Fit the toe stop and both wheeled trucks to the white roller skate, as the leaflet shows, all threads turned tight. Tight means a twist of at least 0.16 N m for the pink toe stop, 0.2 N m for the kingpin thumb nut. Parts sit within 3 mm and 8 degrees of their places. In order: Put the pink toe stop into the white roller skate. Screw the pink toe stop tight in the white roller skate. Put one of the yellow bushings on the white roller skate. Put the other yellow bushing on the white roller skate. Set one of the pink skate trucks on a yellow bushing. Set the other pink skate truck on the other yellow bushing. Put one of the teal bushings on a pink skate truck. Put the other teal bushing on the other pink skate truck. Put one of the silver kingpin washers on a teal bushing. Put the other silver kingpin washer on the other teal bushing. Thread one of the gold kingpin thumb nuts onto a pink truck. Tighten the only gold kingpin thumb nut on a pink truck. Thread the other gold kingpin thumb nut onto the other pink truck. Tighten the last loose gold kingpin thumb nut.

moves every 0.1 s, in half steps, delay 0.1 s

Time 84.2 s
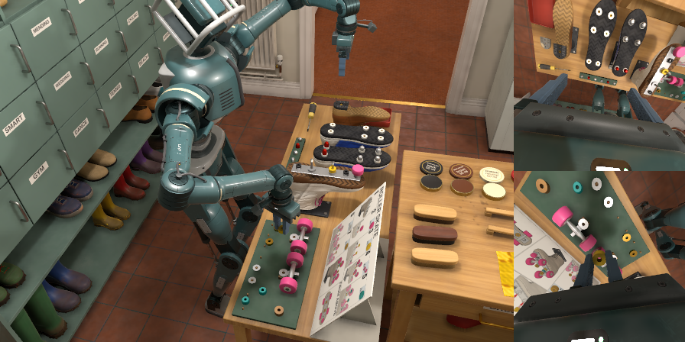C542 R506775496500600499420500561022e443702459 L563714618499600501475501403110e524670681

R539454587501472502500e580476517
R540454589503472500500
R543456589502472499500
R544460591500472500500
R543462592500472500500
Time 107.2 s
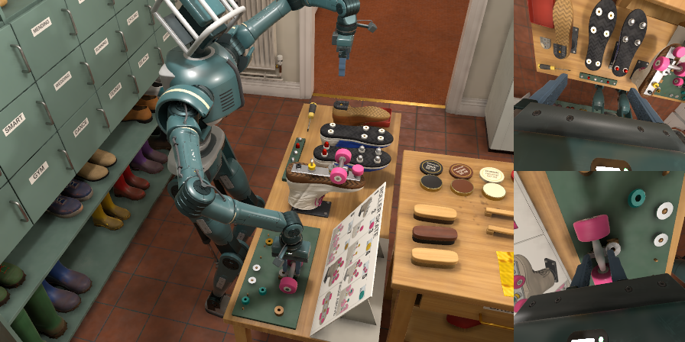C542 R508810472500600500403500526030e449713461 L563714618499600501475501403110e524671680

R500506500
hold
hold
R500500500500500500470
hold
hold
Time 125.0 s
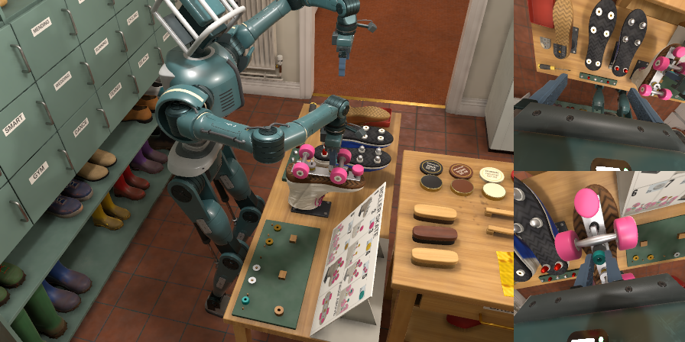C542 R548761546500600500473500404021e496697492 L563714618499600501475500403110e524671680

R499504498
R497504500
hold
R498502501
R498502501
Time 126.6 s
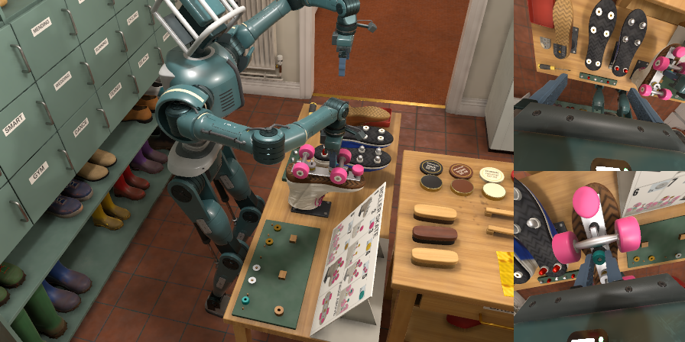C542 R548763546500600500473500404021e497698493 L563714618499600501475500403110e524671680

hold
hold
R499502498
R499506498
R499512498
R500500500
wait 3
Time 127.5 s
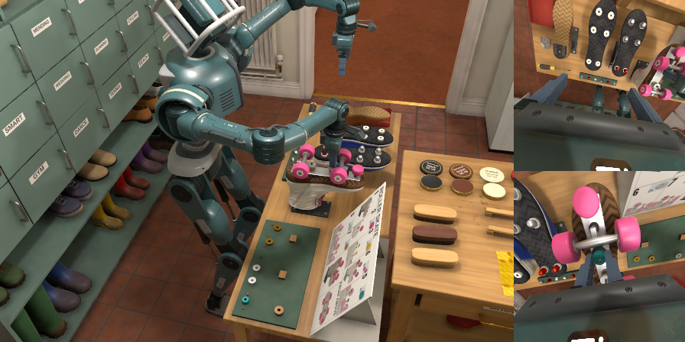C542 R548763546500600500473500404021e496698492 L563714618499600501475500403110e524671680

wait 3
R502502499
hold
R500504497
hold
R499504498
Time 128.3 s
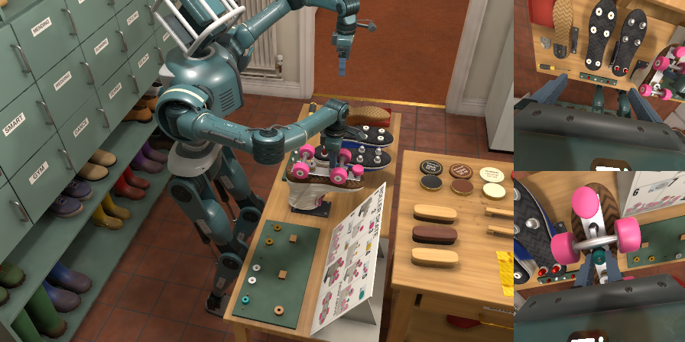C542 R548764545500600500473500404021e496698492 L563714618499600501475500403110e524671680

hold
R497502500
R497502500
R498502501
R498504501
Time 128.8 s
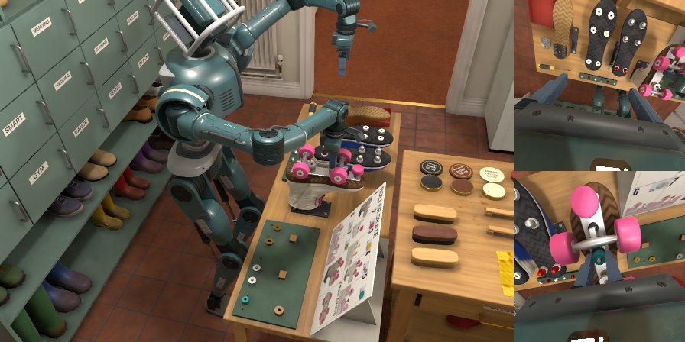C542 R548764545500600500473500404021e496699492 L563714618499600501475500403110e524671680

R500504503
hold
R501502502
hold
R503500500
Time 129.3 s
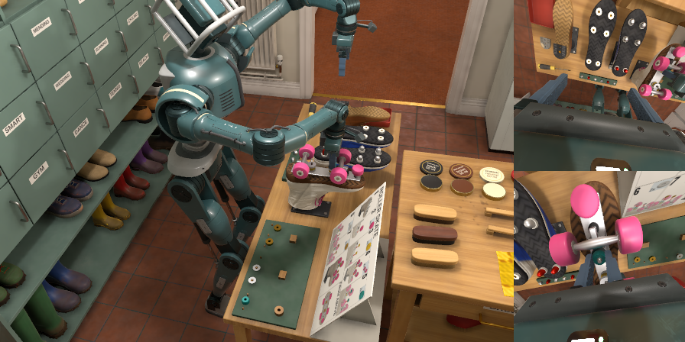C542 R548765546500600500473500404021e497699493 L563714618499600501475501403110e524671680

R503502500
R500502500
R499502498
hold
hold
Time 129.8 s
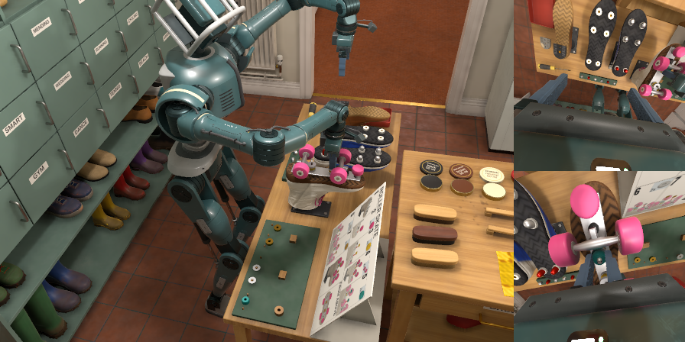C542 R548765545500600500473500404021e497699492 L563714618499600501475500403110e524671680

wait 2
R500502500
R500504500
R500506500
hold
R500502500
hold
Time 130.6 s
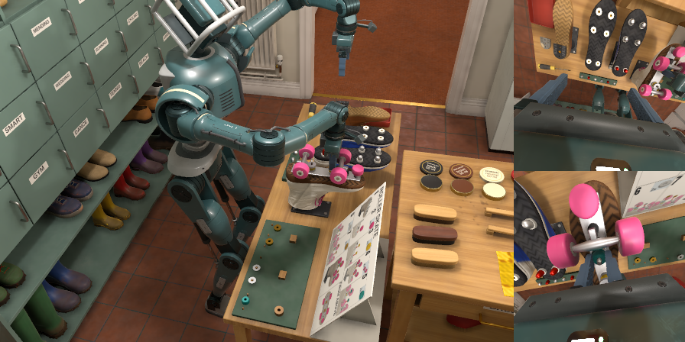C542 R548766545500600500473500404021e497700492 L563714618499600501475500403110e524671680

hold
R500502500500500500510
hold
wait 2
R500494500
R500478500
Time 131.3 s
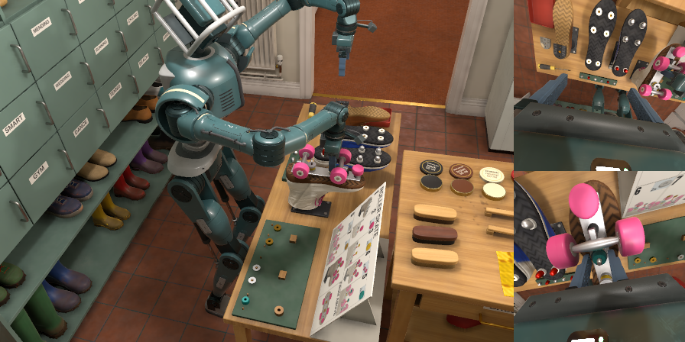C542 R548766546500600500473500404031e497700492 L563714618499600501475500403110e524671680

R497462495500502500500
R490448485
R475448468500508500500
R454468442500518500500
R439492423500526500510
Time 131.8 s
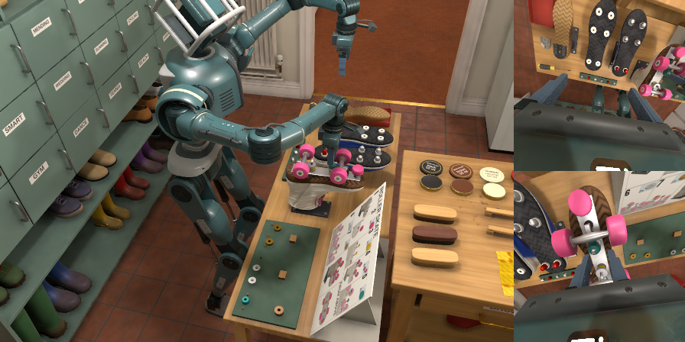C542 R544755540500600500468500405031e490694485 L563714618499600501475500403110e524671680

R434508417500530500500
R433518418500530503500
R434526419500530503500
R437530420500528500500
R438532422500528500500e413510456
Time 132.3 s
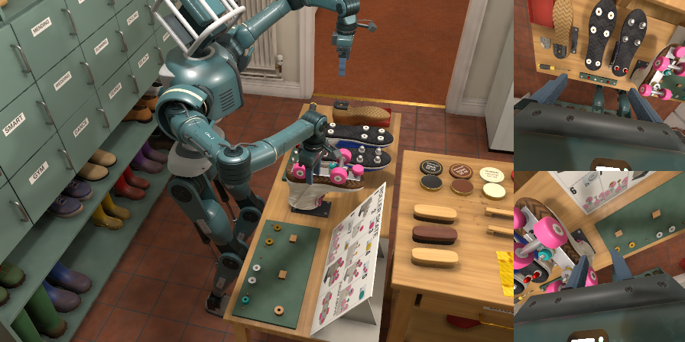C542 R524760516500600500441500419041e467697467 L563714618499600501475500403110e524671680

R438534422498530501500
R439536423498530501500
R437540424500528500500
R440542425500528500500
R440546425500528503500
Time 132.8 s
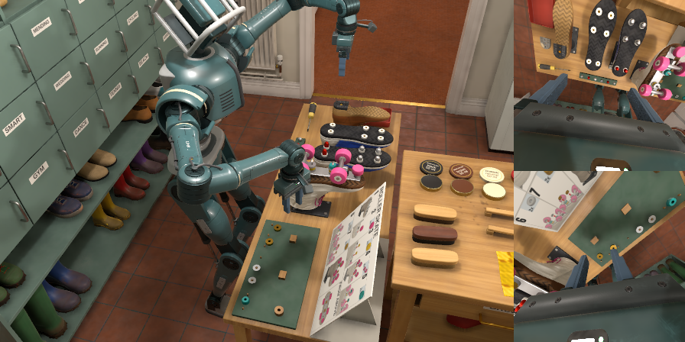C542 R508769496501600500422501437041e442702459 L563714618499600501475500403110e524671680

R440548425498528501500
R441548426500530500500
R441550426500530500500
R442552428500528500500
R443554430500528500500
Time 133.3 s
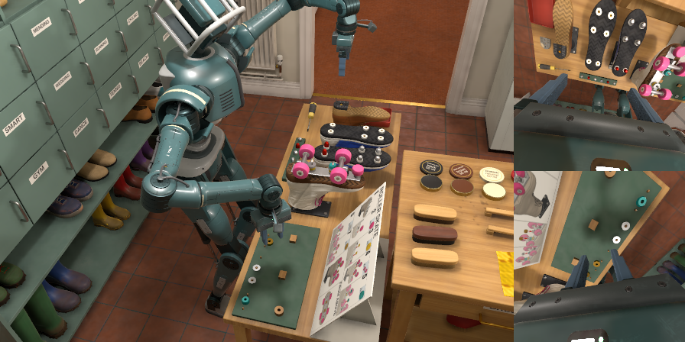C542 R492783476500600500408500461041e421704459 L563714618499600501475500403110e524671680

R445558431498530501500
R445560431498530501500
R450560435499526498500
R457558445499522498500
R465550456500518500500
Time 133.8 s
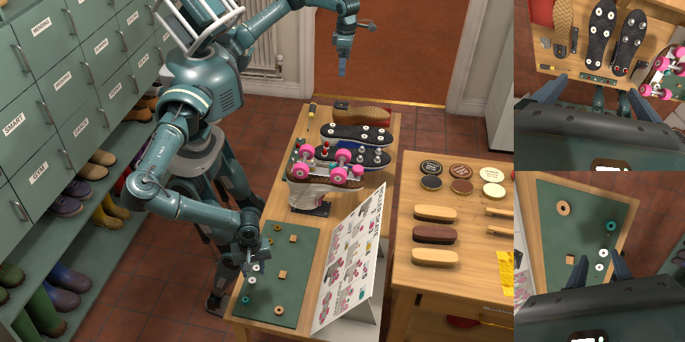C542 R477799457500600500401500487041e413705461 L563714618499600501475500403110e524671680

R475540468
R485532481
R491520491
R498510497
hold
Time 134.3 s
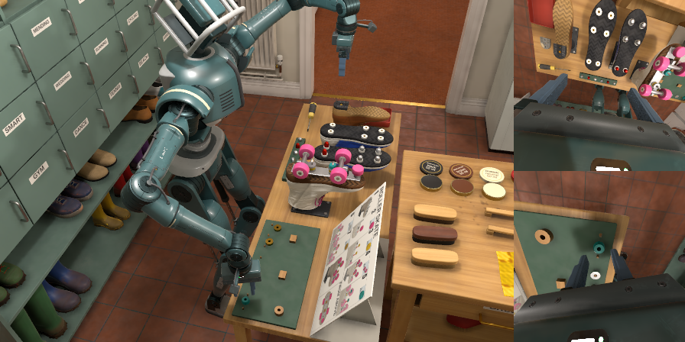C542 R472808451500600500400500493041e415705460 L563714618499600501475500403110e524671680

R500500500
hold
R500500500
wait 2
R500510500
R502522499
R500530497
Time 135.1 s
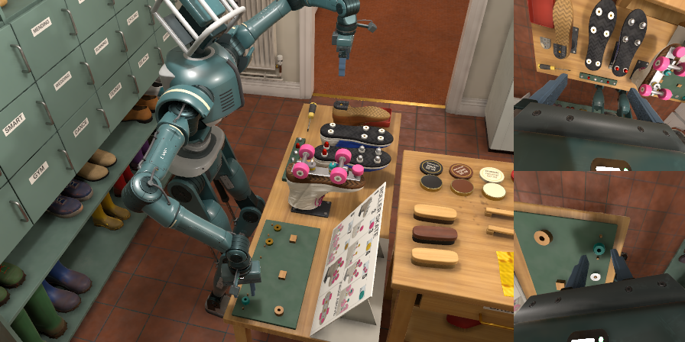C542 R472810451500600500400500492041e417706460 L563714618499600501475500403110e524671680

R500532500
R500528500
R500520500
R500512500
R500506500
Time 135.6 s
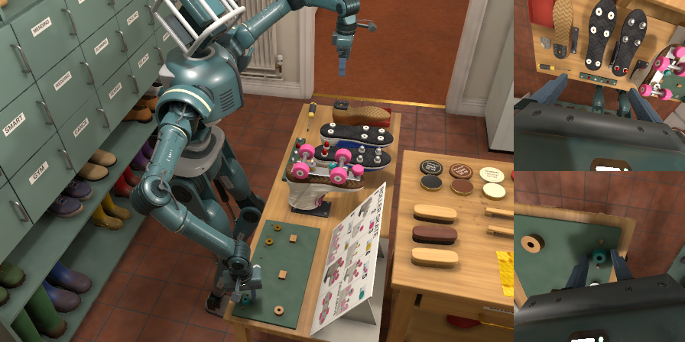C542 R472817451500600500400500493041e421708459 L563714618499600501475501403110e524671680

R500504500
hold
hold
R500500500500500500460
hold
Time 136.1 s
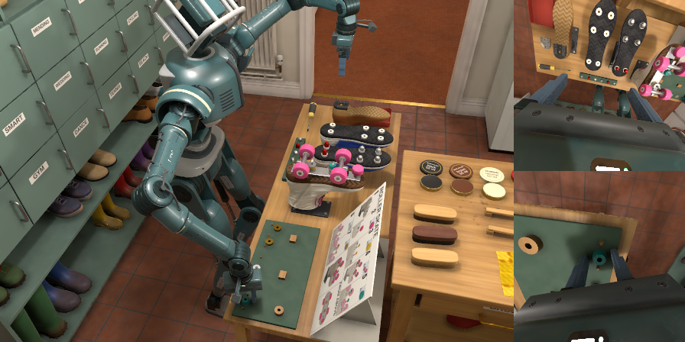C542 R472818451500600500400500492041e421708459 L563714618499600501475500403110e524671680

hold
hold
hold
hold
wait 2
R500484500
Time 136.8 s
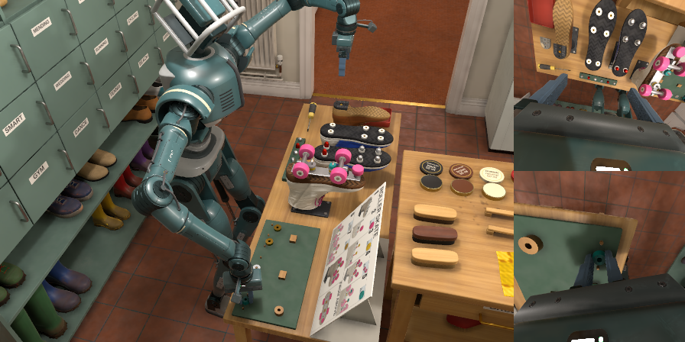C542 R472818451500600500400500492022e421708459 L563714618499600501475500403110e524671680

R502466503
R510450518500494500500
R520440535500488500500
R530434550500480500500
R537428560500474500500
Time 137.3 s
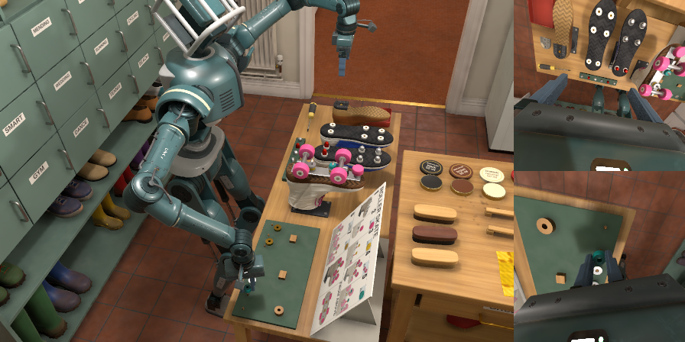C542 R476803458500600500401500483022e415705460 L563714618499600501475501403110e524671680

R538428564501472502500
R539430566501472502500
R540432567500472500500
R541434569500472500500
R542438571500472500500e540496491
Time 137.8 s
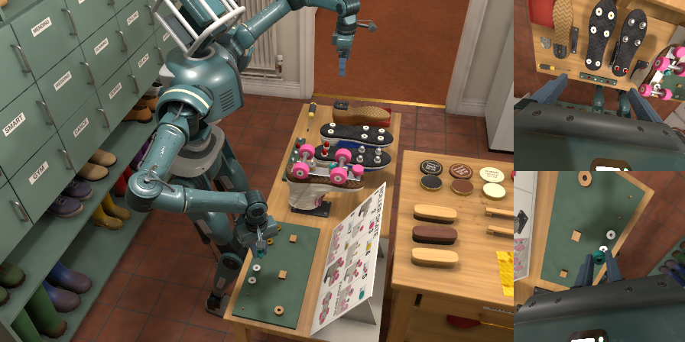C542 R487784476500600499409500457022e418704459 L563714618499600501475501403110e524671680

R543440572501472502500e551490493 Le500496500
R542440573501472502500e560490492
R544442574500472500500e567488495
R545446578502472499500e576482501 Le499498498
R545448578503472500500
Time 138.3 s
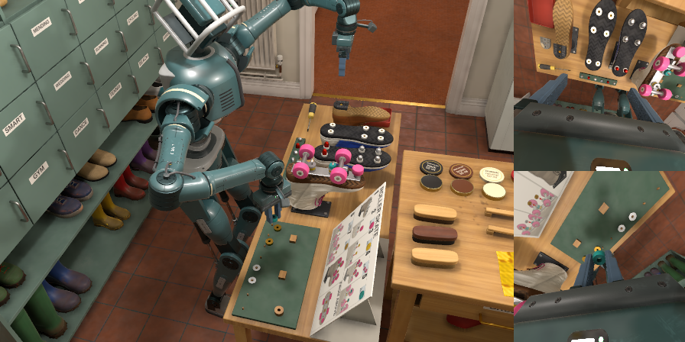C542 R499768497500600499424500435022e436701458 L563714618499600501475501403110e524670680

R545452578501472502500
R549454580500472500500
R550458582502472499500
R550464585502472499500
R550470585500472500500e597476544
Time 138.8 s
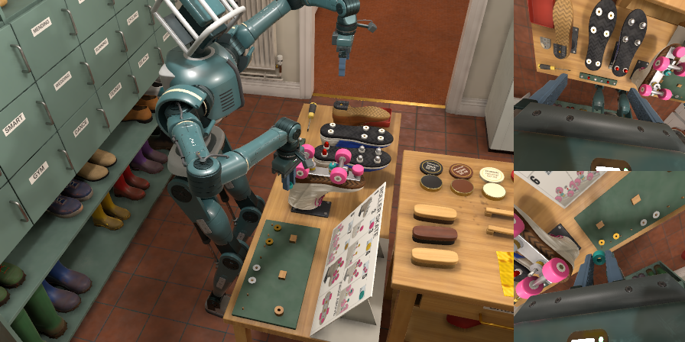C542 R514755522500600500447500415022e462695464 L563714618499600501475501403110e524670680

R551476587500472500500e590474549
R552486588502472499500
R551496587502472499500
R545508578500476500500
R539520566500482500500
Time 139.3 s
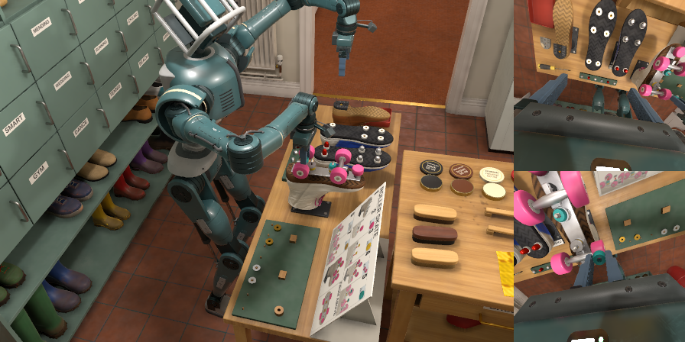C542 R527753545499600499470499405022e486692481 L563714618499600501475501403110e524670680

R529526548502490499500
R519528531
R508520514
R502512506
R501506502
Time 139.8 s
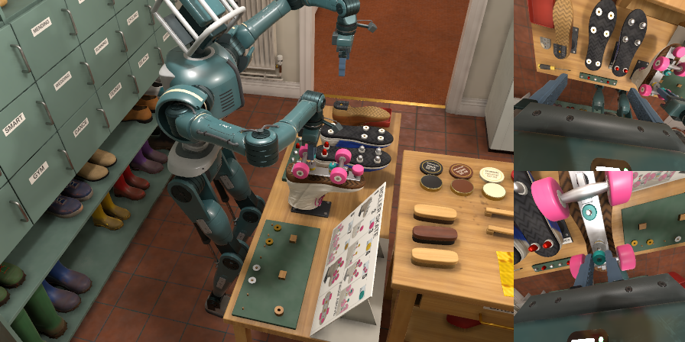C542 R531759551500600500472500404022e492695487 L563714618499600501475501403110e524670680

hold
hold
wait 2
R499504498
R499508498
R499510498
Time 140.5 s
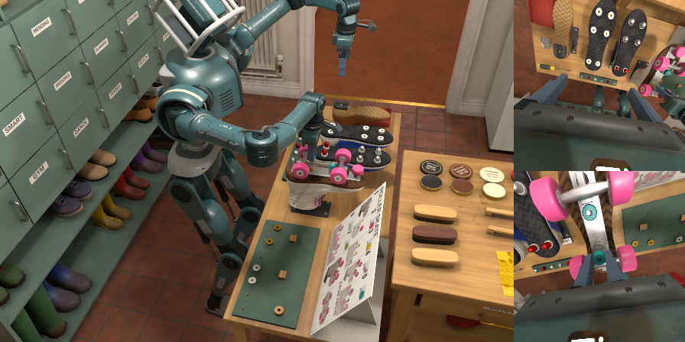C542 R530760550500600500472500404022e492696487 L563714618499600501475500403110e524670680

R500510500
R500512500
R500512500
R500510500
R500510500
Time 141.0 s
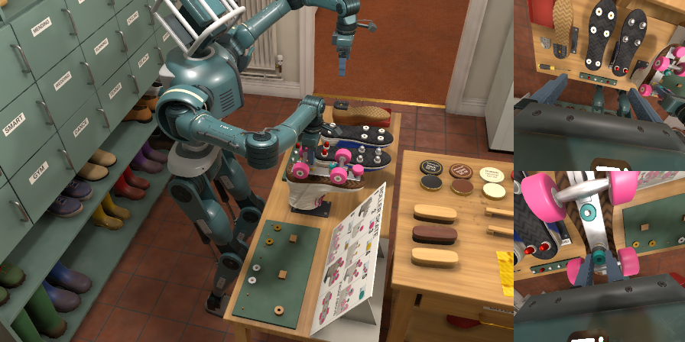C542 R530763550500600500472500404022e492697487 L563714618499600501475500403110e524670680

R500512500
R500512500
R500510500
R500510500
R500508500
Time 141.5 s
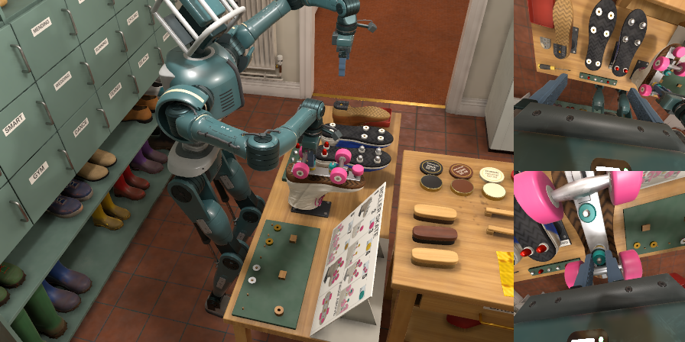C542 R530766550500600500472500404022e493699487 L563714618499600501475500403110e524670680

R500506500
R500504500
R500500500
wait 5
R500500500500500500510
R500500500500500500509
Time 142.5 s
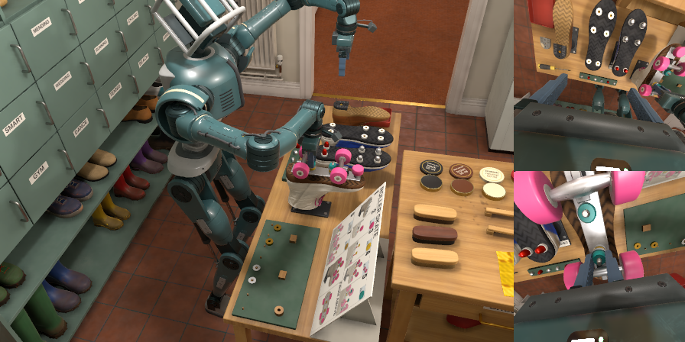C542 R530766550500600500472500404025e493699487 L563714618499600501475500403110e524670680

hold
hold
hold
R500486500
R500470500
R493454490
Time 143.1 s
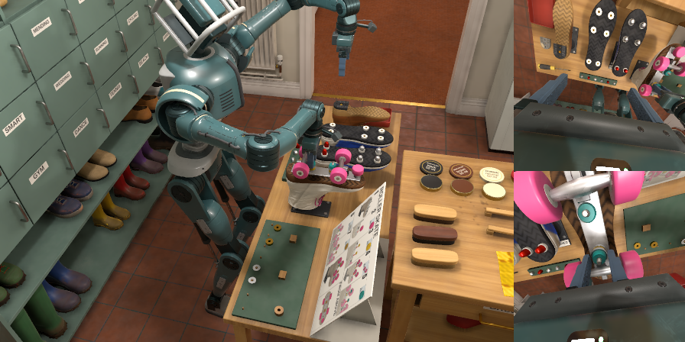C542 R530763550500600500472500404031e492698487 L563714618499600501475500403110e524670680

R483446475
R467450452
R449464431500500500509
R441482419
R440496415
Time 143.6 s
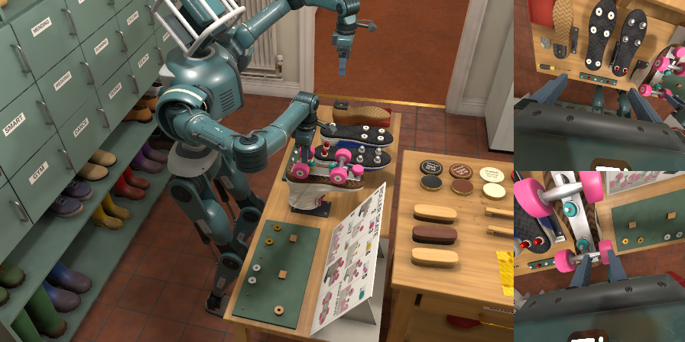C542 R522752538501600500472500404036e478693474 L563714618499600501475500403110e524670680

R439512413
R442526416
R444538420e404518460
R445546421e402516468
R448552426
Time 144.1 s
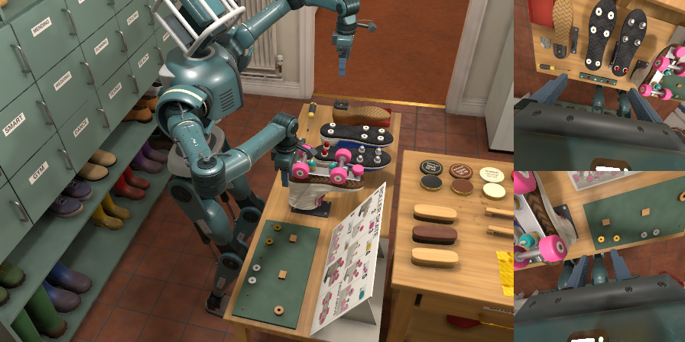C542 R505758515500600500472501404040e451698460 L563714618499600501475500403110e524670680

R449558431
R451566434
R455572436
R458576439
R460578443
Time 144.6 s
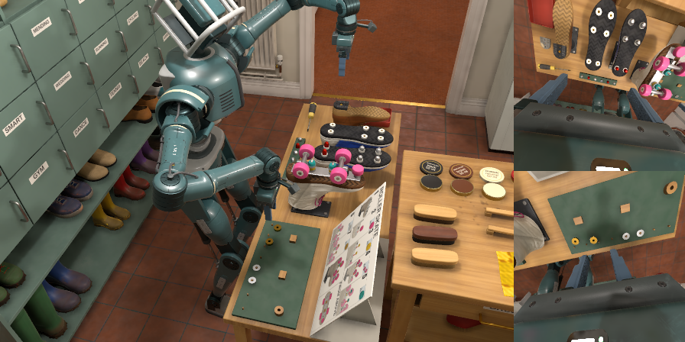C542 R492776496500600500472501404040e428704458 L563714618499600501475500403110e524670680

R462582446
R466586451
R471580459
R476572466
R483558475
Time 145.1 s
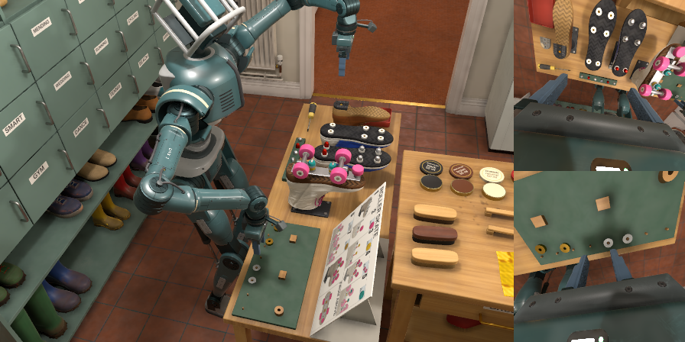C542 R482801482500600500472500404040e422707459 L563714618499600501475500403110e524670680

R489546484
R494528492
R499516498
R500508500
hold
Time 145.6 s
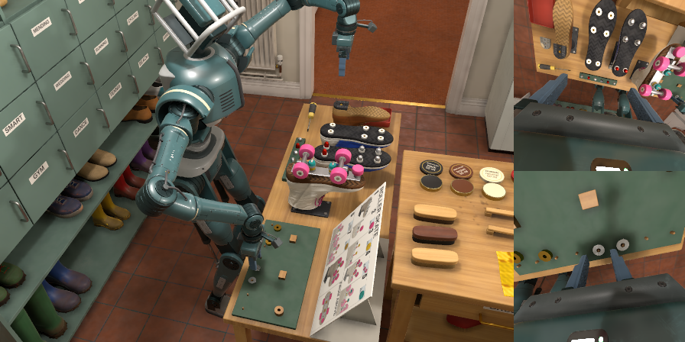C542 R480808480500600500472500404040e424708459 L563714618499600501475500403110e524670680

hold
hold
hold
R500508500
R500516503
R500524503
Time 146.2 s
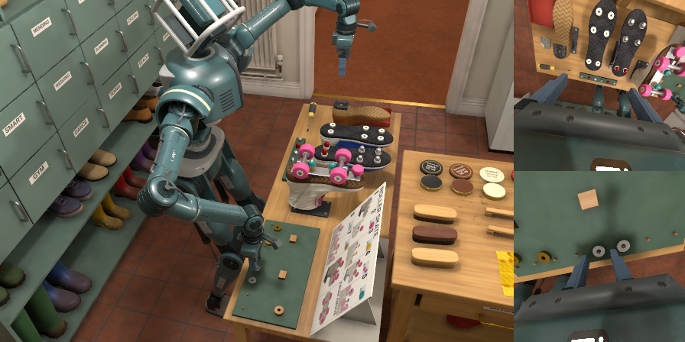C542 R480811480500600500472500404040e425709459 L563714618499600501475500403110e524670680

R500526503e523502498
R500522500e522502500
R502514499
R497510500
R500504500
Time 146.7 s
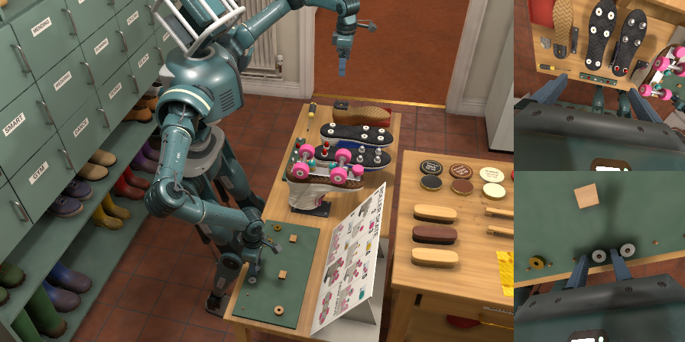C542 R480816480500600500472500404040e429710459 L563714618499600501475501403110e524670680

hold
R501500502
R501500502500500500460
hold
hold
hold
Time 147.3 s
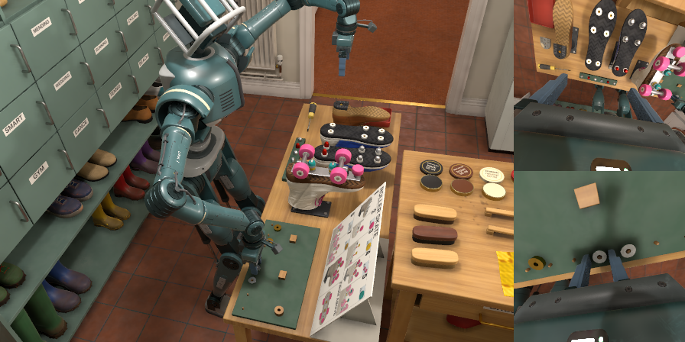C542 R480816481500600500472500404024e430710459 L563714618499600501475500403110e524670680

hold
hold
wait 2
R501484502
R505466504
R515450514
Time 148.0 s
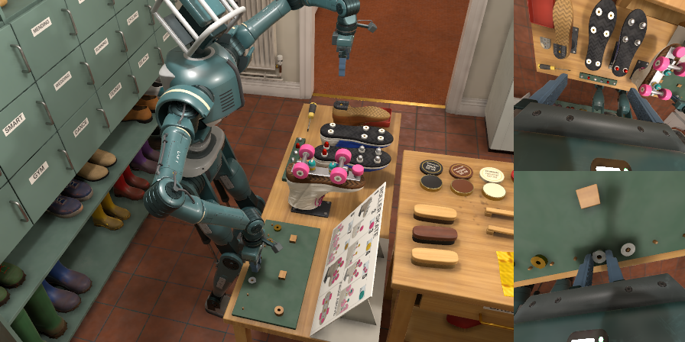C542 R481812481500600500472500404023e428709459 L563714618499600501475500403110e524670680

R526438526
R540426536
R548420544
R550420550
R551422552
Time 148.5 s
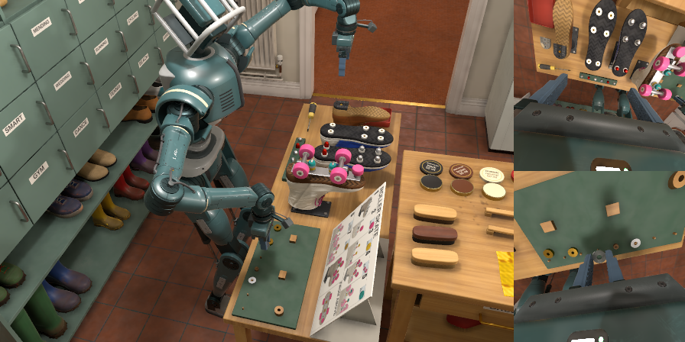C542 R491792491500600500472500404023e431707458 L563714618499600501475501403110e524670680

R554424553
R557426553e569482505
R559430556e579476508
R560432558
R560434558
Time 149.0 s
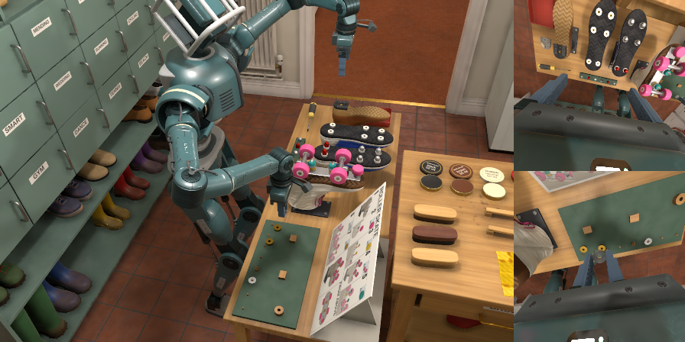C542 R509769508500600500472500404023e450701460 L563714618499600501475501403110e524670680

R562436561
R564442563
R567448565
R570454566
R570460568e581474556
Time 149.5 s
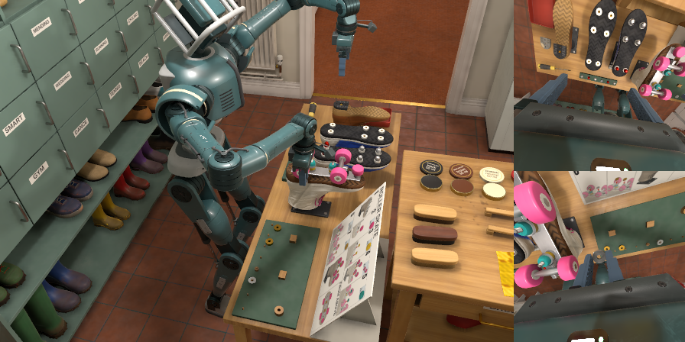C542 R525756524500600500472500404023e474695471 L563714618499600501475501403110e524670680

R573472573
R575484572
R567502565
R555518554
R539528539
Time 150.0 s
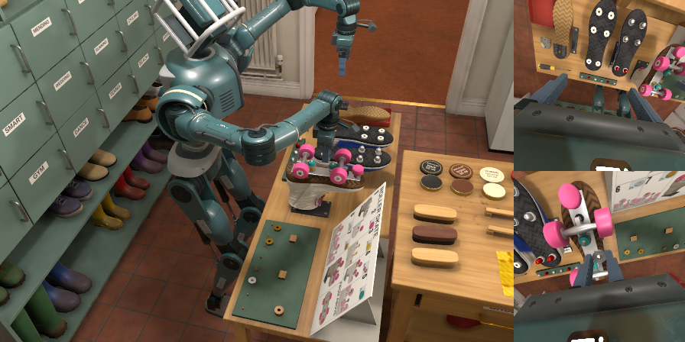C542 R544753543499600500472500404023e493694488 L563714618499600501475501403110e524671680

R525530522
R512524511
R505514504
hold
R500502500
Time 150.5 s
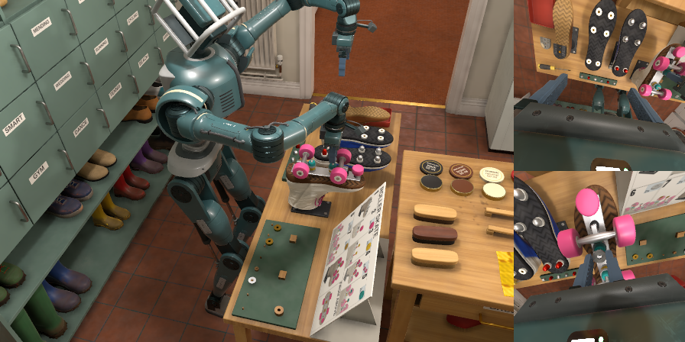C542 R548758546500600500472500404023e496696492 L563714618499600501475501403110e524671680

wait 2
R499502498
R499504498
R499506498
R500508500
R500510500
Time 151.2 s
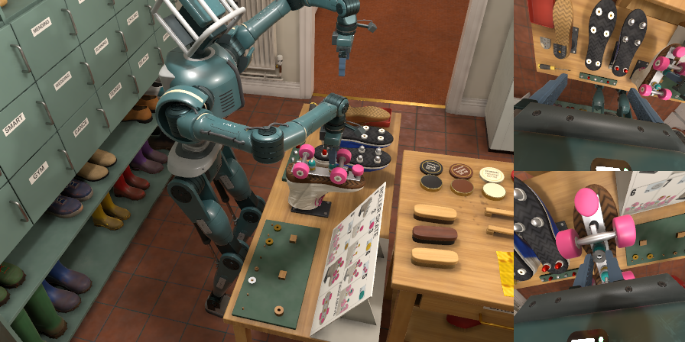C542 R547760546500600500472500404023e496697492 L563714618499600501475500403110e524671680

R500510500
R500510500
R502510499
R502512499
R500510500
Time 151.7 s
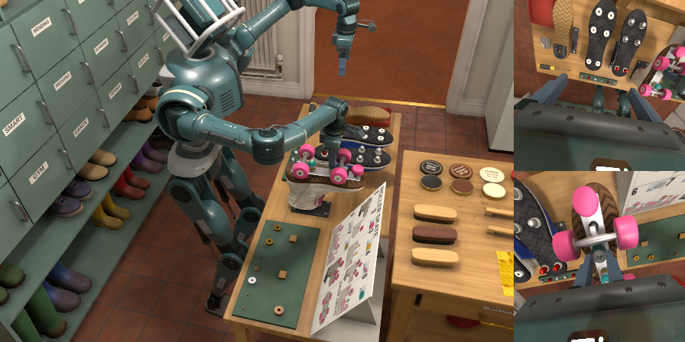C542 R548762545500600500472500404023e496699492 L563714618499600501475500403110e524671680

R498506501
hold
hold
R500500500
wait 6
R498502494
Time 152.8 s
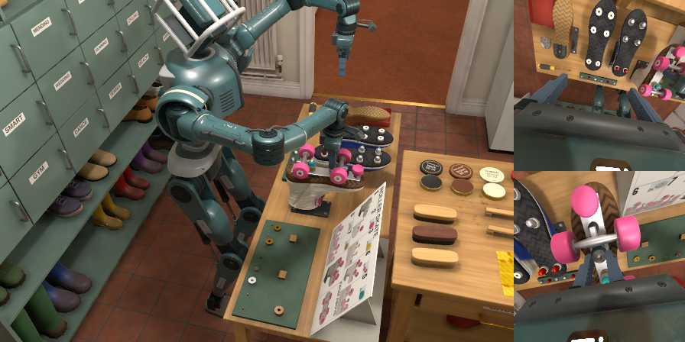C542 R547763545500600500472500404023e496699492 L563714618499600501475500403110e524671680

R497504492
R497504495
R496504501
R493506505
R496504508
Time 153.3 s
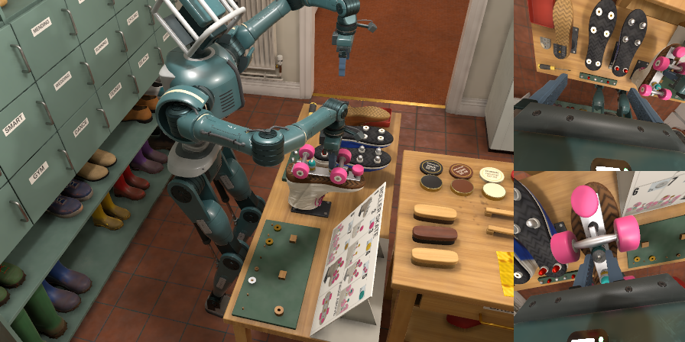C542 R547763546501600500472500404023e496699492 L563714618499600501475501403110e524671680

R499504506
R502504503
R507504503
R510504500
R504504499
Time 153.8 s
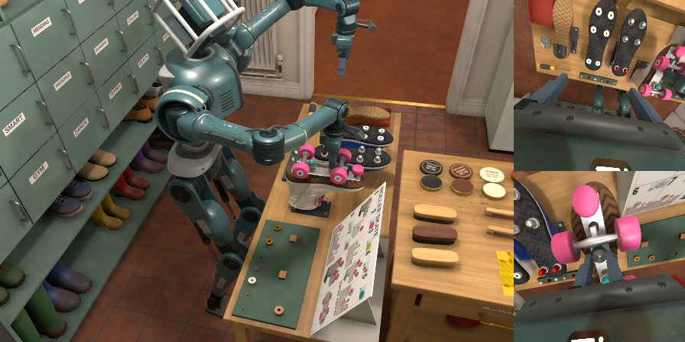C542 R548763546499600500472500404023e497699493 L563714618500600501475501403110e524671680

R499504498
hold
hold
R500500500500500500510
R500500500500500500508
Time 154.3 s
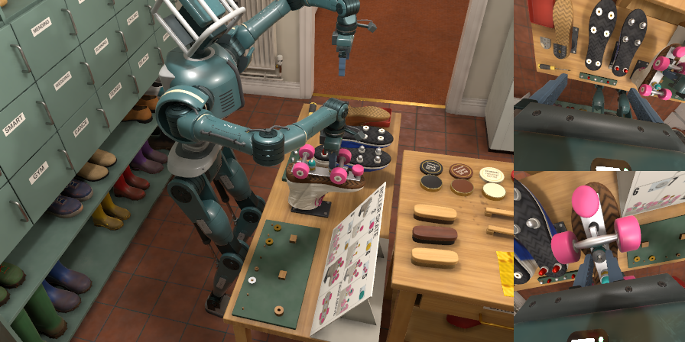C542 R548763546500600500472500404029e496699492 L563714618499600501475500403110e524671680

hold
hold
hold
R500492500
R499478498
R491460491
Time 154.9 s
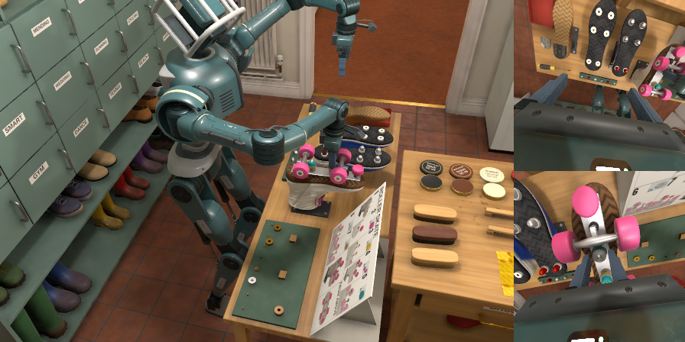C542 R547761546500600500472500404031e496698492 L563714618499600501475500403110e524671680

R483444480
R465452461
R445476439500500500508
R433500425
R432516423
